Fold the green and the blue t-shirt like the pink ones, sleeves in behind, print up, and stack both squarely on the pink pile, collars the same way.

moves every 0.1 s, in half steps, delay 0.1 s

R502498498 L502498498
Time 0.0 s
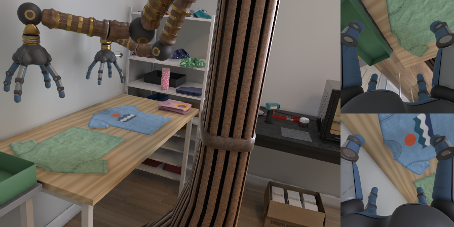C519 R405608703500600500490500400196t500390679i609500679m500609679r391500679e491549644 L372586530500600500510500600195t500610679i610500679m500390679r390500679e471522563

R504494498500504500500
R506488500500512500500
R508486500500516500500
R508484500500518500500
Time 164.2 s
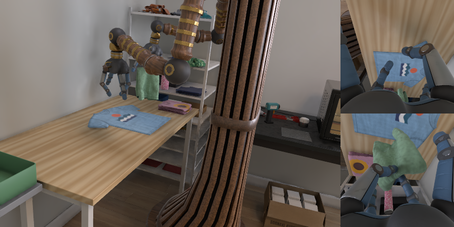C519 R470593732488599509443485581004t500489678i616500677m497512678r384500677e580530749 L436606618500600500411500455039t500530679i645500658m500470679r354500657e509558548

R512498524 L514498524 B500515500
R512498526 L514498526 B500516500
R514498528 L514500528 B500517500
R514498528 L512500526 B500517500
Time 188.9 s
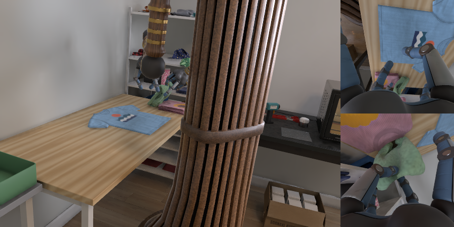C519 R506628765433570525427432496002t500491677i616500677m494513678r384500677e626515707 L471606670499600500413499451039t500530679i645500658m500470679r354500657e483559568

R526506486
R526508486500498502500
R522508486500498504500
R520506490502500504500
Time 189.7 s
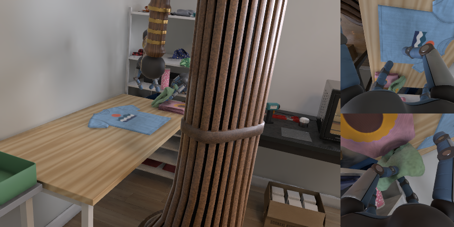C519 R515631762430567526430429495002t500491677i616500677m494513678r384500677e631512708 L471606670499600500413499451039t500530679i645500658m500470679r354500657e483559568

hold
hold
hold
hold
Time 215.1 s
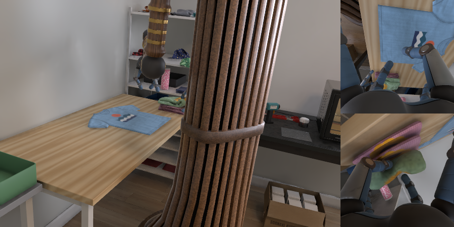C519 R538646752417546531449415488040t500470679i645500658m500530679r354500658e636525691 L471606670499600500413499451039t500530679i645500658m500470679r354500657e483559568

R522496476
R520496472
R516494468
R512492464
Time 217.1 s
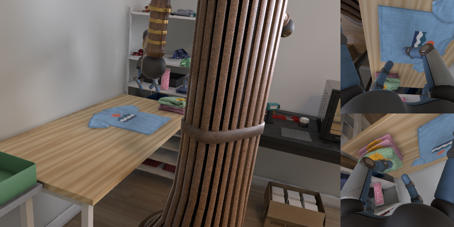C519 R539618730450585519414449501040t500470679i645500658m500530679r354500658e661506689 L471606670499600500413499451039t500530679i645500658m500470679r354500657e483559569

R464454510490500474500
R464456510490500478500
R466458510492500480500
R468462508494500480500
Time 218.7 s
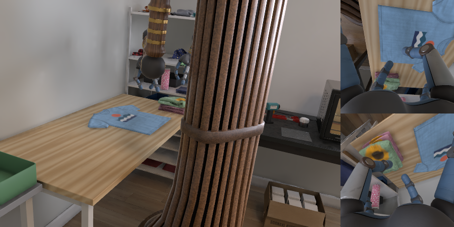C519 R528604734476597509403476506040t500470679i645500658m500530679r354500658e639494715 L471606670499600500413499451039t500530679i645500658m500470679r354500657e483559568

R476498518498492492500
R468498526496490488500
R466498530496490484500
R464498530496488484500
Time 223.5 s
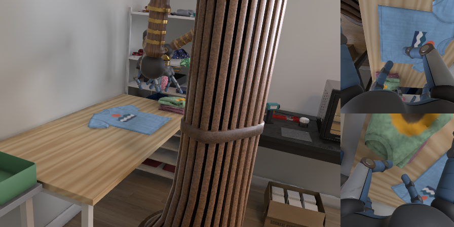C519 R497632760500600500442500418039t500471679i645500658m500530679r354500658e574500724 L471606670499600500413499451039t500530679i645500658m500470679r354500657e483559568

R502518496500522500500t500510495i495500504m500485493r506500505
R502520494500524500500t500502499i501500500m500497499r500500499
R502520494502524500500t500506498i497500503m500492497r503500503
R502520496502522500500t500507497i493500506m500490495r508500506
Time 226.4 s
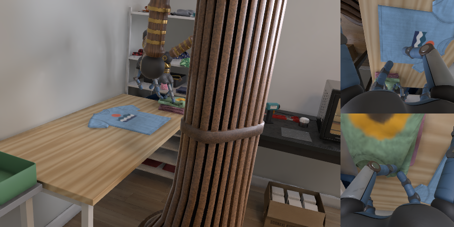C519 R498645759500600500413500451008t500485677i644500659m500513676r357500660e569509718 L471606670499600500413499451039t500530679i645500658m500470679r354500657e483559568

Rt500502499i500500499m500498499
Rt500509496i495500504m500489494r501500501
Rt500500501i501500499m500501500r497500497
Rt500503499i498500502m500495498r499500499
Rt500494503i504500497m500508505r496500496
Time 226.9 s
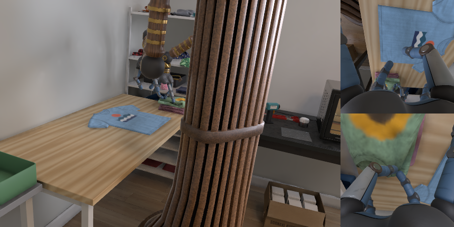C519 R498645759500600500413500451004t500487676i643500660m500510674r358500661e569509718 L471606670499600500413499451039t500530679i645500658m500470679r354500657e483559568

Rt500501500i501500500m500501501r497500497
Rt500498502i502500498m500505504r495500496
Rt500501499i499500500m500499499r496500496
Rt500506497i496500504m500490495r500500499
Rt500502501i501500499m500498501r498500498
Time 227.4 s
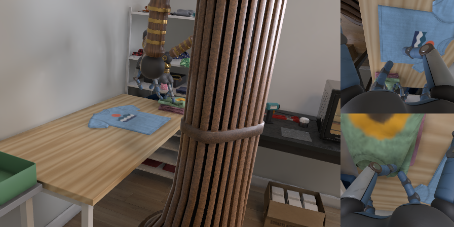C519 R498645759500600500413500451010t500486678i645500659m500515678r356500660e569509718 L471606670499600500413499451039t500530679i645500658m500470679r354500657e483559568

Rt500502500i500500501m500497499r499500500
Rt500497503i503500498m500506504r497500498
Rt500502499i501500499m500498499r501500500
Rt500508496i496500503m500490495r504500503
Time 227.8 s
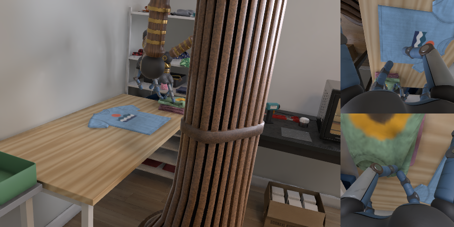C519 R498645759500600500413500451003t500488678i645500659m500510676r354500658e569509718 L471606670499600500413499451039t500530679i645500658m500470679r354500657e483559568

Rt500503501i501500499m500498502r499500499
Rt500501502m500500503
Rt500501502m500500503
Rt500505500m500495502
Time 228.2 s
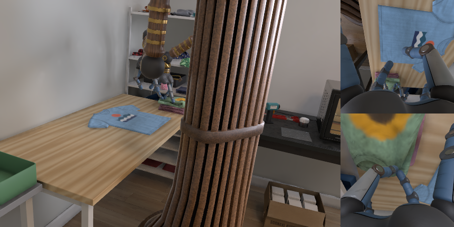C519 R498645759500600500413500451000t500490679i642500662m500509678r355500658e569509718 L471606670499600500413499451039t500530679i645500658m500470679r354500657e483559568

Rt500505500m500494502
Rt500507501m500492500
Rt500510497i501500499m500487494r501500501
Rt500517488i498500501m500472484r505500504
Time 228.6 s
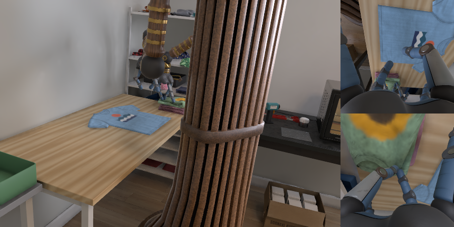C519 R498645759500600500413500451000t500492682i644500659m500508683r354500657e569509718 L471606670499600500413499451039t500530679i645500658m500470679r354500657e483559568

Rt500526481i494500505m500459473r507500506
Rt500526480i492500506m500457471r508500506
Ri493500505r508500506
Ri495500503r508500506
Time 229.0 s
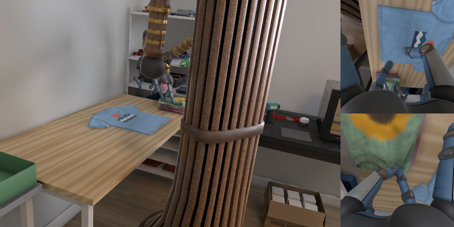C519 R498645759500600500413500451000t500493681i636500666m501505682r360500662e569509718 L471606670499600500413499451039t500530679i645500658m500470679r354500657e483559568

R500504498i499500501r508500505
R500510496i501500499r508500505
R500508494r508500505
R498500492r508500505
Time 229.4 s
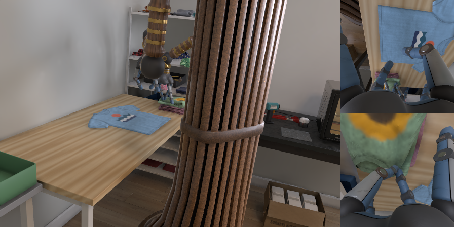C519 R498646759500600500413500451000t500492681i627500672m501504681r370500669e568510717 L471606670499600500413499451039t500530679i645500658m500470679r354500657e483559568

R496498488i503500498r508500505
R496498488r509500504
R496498488r506500503
R496498486r505500502
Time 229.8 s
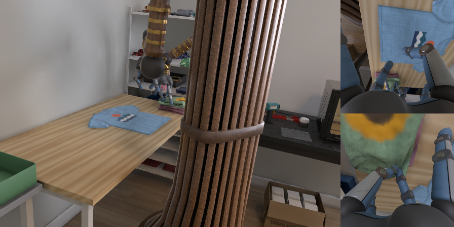C519 R498646758500600500413500451000t500492681i625500674m501504681r379500675e568510717 L471606670499600500413499451039t500530679i645500658m500470679r354500657e483559568

R496500486r503500501
R496500488
R496498490
R496498490
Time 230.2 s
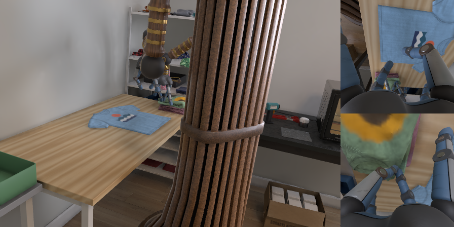C519 R497647756500600500413500451000t500492681i625500673m501504681r385500677e568511716 L471606670499600500413499451039t500530679i645500658m500470679r354500657e483559568

hold
hold
hold
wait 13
R500496494
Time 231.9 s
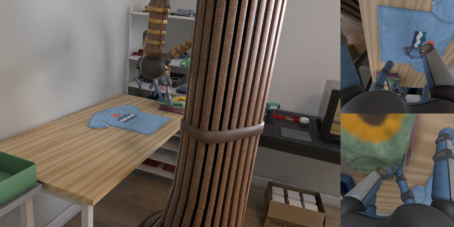C519 R496647755500600500413500451000t500492681i626500673m501504681r385500677e568511716 L471606670499600500413499451039t500530679i645500658m500470679r354500657e483559568

R498498492
R496498490
R496498488
R498498488
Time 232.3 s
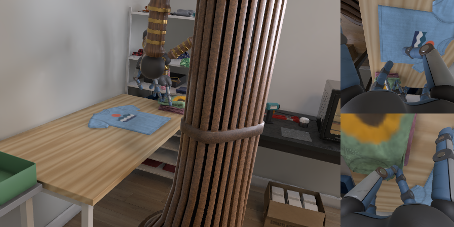C519 R495647753500600500413500451000t500492681i626500673m501504681r385500677e568511716 L471606670499600500413499451039t500530679i645500658m500470679r354500657e483559568

R498498490
R498498490
R496498488
R496500488
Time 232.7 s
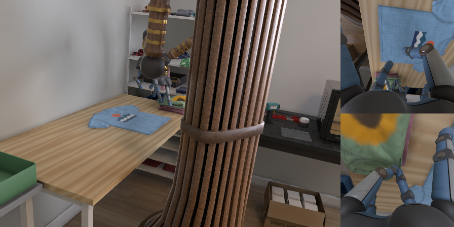C519 R495647752500600500413500451000t500492681i626500673m501504681r385500677e568511716 L471606670499600500413499451039t500530679i645500658m500470679r354500657e483559568

R498500490
R500498494
hold
hold
hold
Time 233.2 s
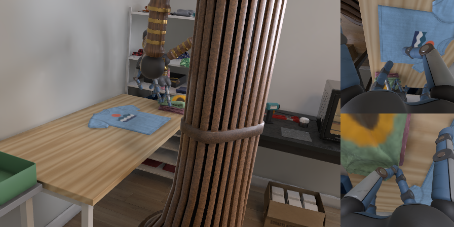C519 R494647750500600500413500451000t500492681i626500673m501504681r385500677e568511716 L471606670499600500413499451039t500530679i645500658m500470679r354500657e483559568

hold
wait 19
R500486496
R500474496500498500500e504482512
R500466498
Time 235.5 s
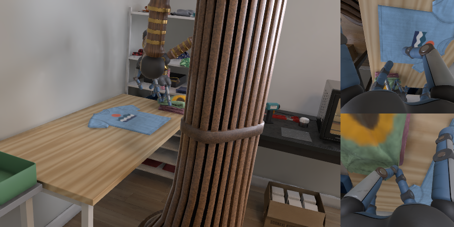C519 R494646750500600500413500451000t500492681i626500673m501504681r385500677e569511717 L471606670499600500413499451039t500530679i645500658m500470679r354500657e483559568

R500462498500496500500t500528481i504500497m499461473r499500500
R500456498t500514490i505500496m499475483r492500496
R502452502500496500500t500496496i514500490m499504497r480500489
R502448504500496500500t500482498m500523498r477500486
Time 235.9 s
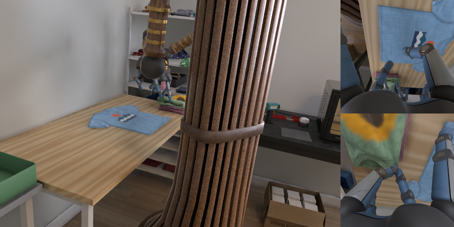C519 R495637751500600500414500449000t500491681i626500673m500504681r381500675e573505721 L471606670499600500413499451039t500530679i645500658m500470679r354500657e483559568

R502446504500496500500t500481499i520500484m500525498r479500486e510468520
R502444506t500483501i512500490r485500489e510466520
R502446506498496500500e506470518
R502448506498496498500i505500496
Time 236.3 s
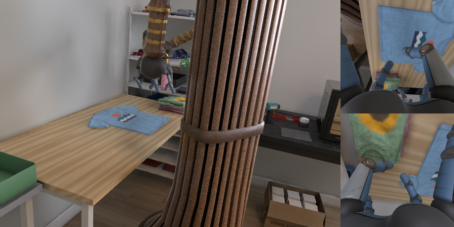C519 R495625752500600501416500446036t500472679i643500660m500527679r356500659e578498726 L471606670499600500413499451039t500530679i645500658m500470679r354500657e483559568

R502448506i502500498
R502454504500498500500
R502462504500496500500
R500478502
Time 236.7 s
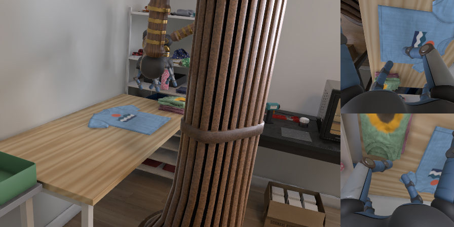C519 R496615754500600500417500444040t500470679i646500658m500529679r354500657e581491729 L471606670499600500413499451039t500530679i645500658m500470679r354500657e483559568

hold
R500498496
hold
hold
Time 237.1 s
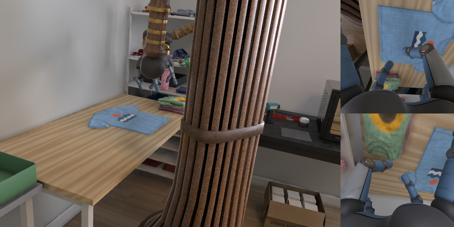C519 R496613754500600500418500443040t500470679i646500658m500529679r354500657e582490730 L471606670499600500413499451039t500530679i645500658m500470679r354500657e483559568

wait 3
L500500498502500498500
L502500498
L502498498
L504498500
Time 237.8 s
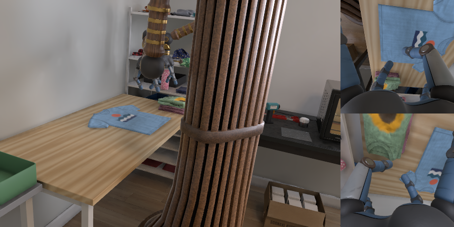C519 R496613754500600500418500443040t500470679i646500658m500529679r354500657e582490730 L472606670500600500413500451039t500530679i645500658m500470679r354500657e483559568

L504498500500500498500
L504500500
L502500500502502498500
L502500500
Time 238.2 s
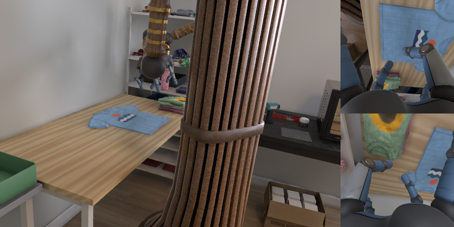C519 R496613754500600500418500443040t500470679i646500658m500529679r354500657e582490730 L472606670501600500413501451039t500530679i645500658m500470679r354500657e484559569

L504498500
L504498502502500498500
L504498502
L504498504502502498500
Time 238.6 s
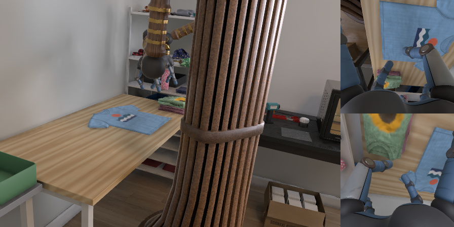C519 R496613754500600500418500443040t500470679i646500658m500529679r354500657e582490730 L473606672502600502412503452039t500530679i645500658m500470679r354500657e484559569

L506498504502502498500
L506498504502502496500
L506498504
L504498506502502498500
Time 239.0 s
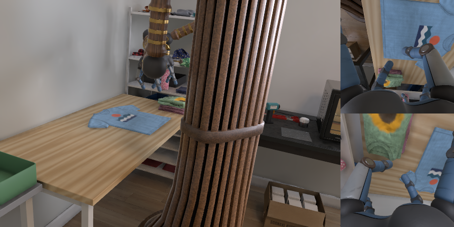C519 R496613754500600500418500443040t500470679i646500658m500529679r354500657e582490730 L475606673505600503412505453039t500530679i645500658m500470679r354500657e485559570

L506496506502502498500
L506496506502502498500
L504496508504502498500
L504496510504502496500e504498512
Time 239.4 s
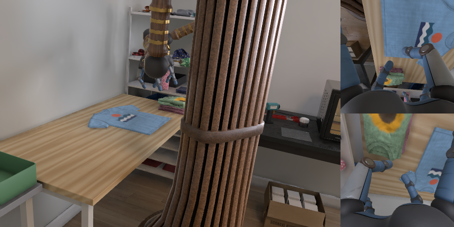C519 R496613754500600500418500443040t500470679i646500658m500529679r354500657e582490730 L476605676506600504411507455039t500530679i645500658m500470679r354500657e487559571

L504494510
L502494512504502496500
L504492516
L502492514504502498500
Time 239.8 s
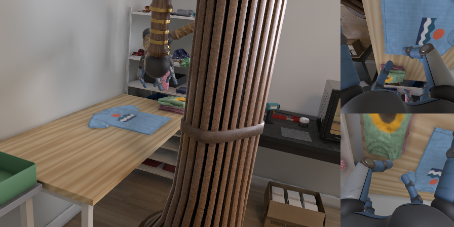C519 R496613754500600500418500443040t500470679i646500658m500529679r354500657e582490730 L477605678508599506411510456039t500530679i645500658m500470679r354500657e487558573

L502492514504502498500
L500492512504502498500e498500514
L498492514506502498500e494498514
L496490516506502498500e496498516
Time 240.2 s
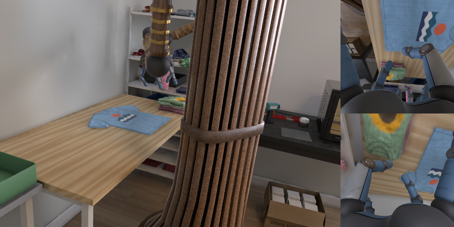C519 R496614754500600500418500443040t500470679i646500658m500529679r354500657e582490730 L477603682510599508410512458039t500530679i645500658m500470679r354500657e488558576

L496490516506502496500e498498518
L498490516504504498500e498498518
L496490516504504498500
L492488516506502498500
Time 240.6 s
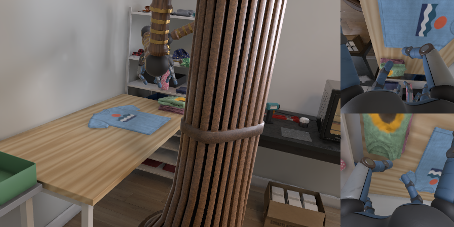C519 R496613754500600500418500443040t500470679i646500658m500529679r354500657e582490730 L477601687511599512410515460039t500530679i645500658m500470679r354500657e487558578

L490488516506502500500
L490488516506502500500e490496518
L488488516506502500500e486496518
L484488518506502500500e488496518
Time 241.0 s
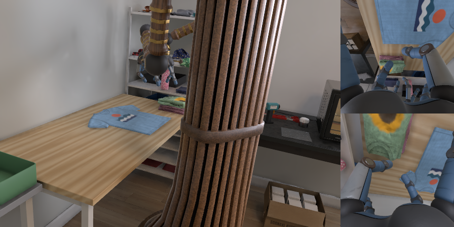C519 R496613754500600500418500443040t500470679i646500658m500529679r354500657e582490730 L475599691512598515409517462039t500530679i645500658m500470679r354500657e486557581

L486488516504502500500e488496518
L486488514504502500500e488496518
L482488514506502500500e488496516
L480488514506504500500e486496516
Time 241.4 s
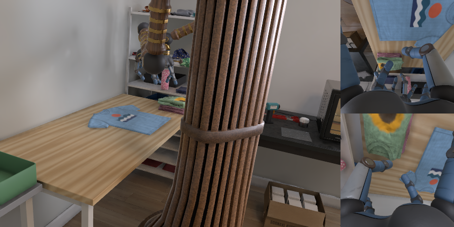C519 R496614754500600500418500443040t500470679i646500658m500529679r354500657e582490730 L471596695512598518408518464039t500530679i645500658m500470679r354500657e484557583

L478490514506504502500e484496516
L478490512e482496514
L476490510504502502500e480496514
L474490510504502502500e480496514
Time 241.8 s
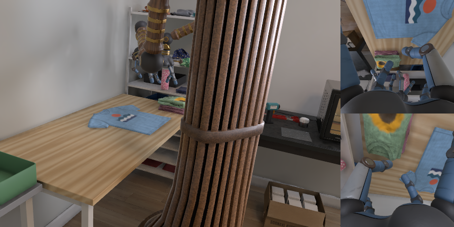C519 R496613754500600500418500443040t500470679i646500658m500529679r354500657e582490730 L466594699512597521407518467039t500530679i645500658m500470679r354500657e481556585

L472490510504502502500e480496512
L472490508504502504500e478494510
L470492506504502504500e476496508
L470494504504504504500e476496508
